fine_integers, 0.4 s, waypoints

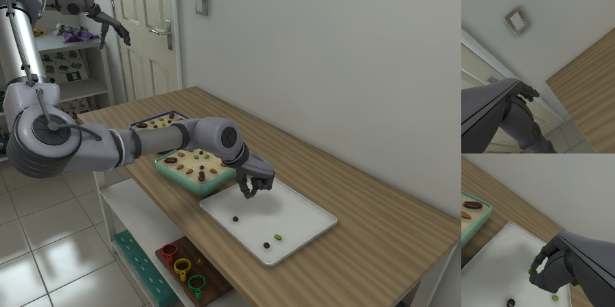R 412 -520 78, 0 0 -100, 99 -12 0, 0, tips 15 35 124, 21 56 126, 5 43 71, -11 41 63, -27 38 57. L 454 443 250, 0 0 -100, -100 0 0, 96, tips 15 12 123, 26 -105 124, 5 -106 125, -16 -106 122, -40 -102 103. Base. Camera -62 -1054 613, 52 69 -51, 80 -60 1
41171,-52025,7753,23443,20878,-75,0,1495,3517,12440,2119,5582,12571,500,4342,7099,-1145,4094,6304,-2709,3756,5669,45355,44286,25027,22194,-22226,4,9600,1502,1198,12309,2592,-10543,12444,500,-10619,12530,-1611,-10632,12169,-3972,-10202,10319,0,0,0

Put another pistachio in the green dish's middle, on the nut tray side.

42512,-36670,8285,23469,20864,-39,0,1528,3702,12413,2113,5332,12488,500,4342,7089,-1130,4045,6344,-2704,3757,5711,45386,44303,25069,22193,-22229,8,9600,1500,1194,12310,2592,-10540,12445,500,-10616,12531,-1611,-10632,12169,-3972,-10201,10319,-1,1,-1
